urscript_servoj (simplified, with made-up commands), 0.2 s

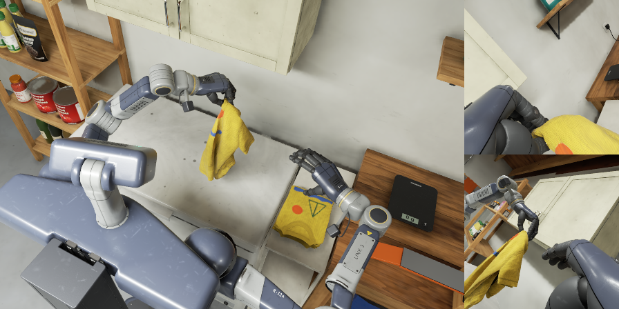R joints 93 99 -87 83 4 75 94, 430 -321 381, 33 69 -64, 27 58 77, 96, tips 15 -12 123, 21 106 124, 4 107 125, -13 107 122, -28 104 102. L joints 20 91 -46 91 63 -75 22, 544 -31 435, 35 -31 -89, -65 60 -47, 0, tips 13 -38 125, 23 -51 126, 3 -53 127, -12 -48 122, -28 -49 109. Torso joints 597. Base. Camera -224 -374 1211, 59 24 -77, 44 -90 5
right: servoj([1.6271, 1.7198, -1.5203, 1.4516, 0.0716, 1.3038, 1.6488])
right: rq_move(0)
right: set_thumb([0.015, -0.012, 0.123])
right: set_index([0.021, 0.106, 0.124])
right: set_middle([0.004, 0.107, 0.125])
right: set_ring([-0.013, 0.107, 0.122])
right: set_little([-0.028, 0.104, 0.102])
left: servoj([0.3407, 1.5811, -0.7964, 1.5872, 1.1050, -1.3064, 0.3768])
left: rq_move(255)
left: set_thumb([0.013, -0.038, 0.125])
left: set_index([0.023, -0.051, 0.126])
left: set_middle([0.003, -0.053, 0.127])
left: set_ring([-0.012, -0.048, 0.122])
left: set_little([-0.028, -0.049, 0.109])
set_torso([0.597])
set_base([0.000, 0.000, 0.0000])

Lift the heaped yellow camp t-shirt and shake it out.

right: servoj([1.6274, 1.7181, -1.5216, 1.4520, 0.0703, 1.3037, 1.6469])
right: set_ring([-0.012, 0.107, 0.121])
left: servoj([0.3336, 1.6601, -0.7534, 1.5753, 1.0787, -1.3276, 0.4433])
left: set_thumb([0.019, -0.071, 0.109])
left: set_index([0.018, -0.032, 0.117])
left: set_middle([0.005, -0.042, 0.121])
left: set_little([-0.027, -0.049, 0.109])
set_torso([0.599])
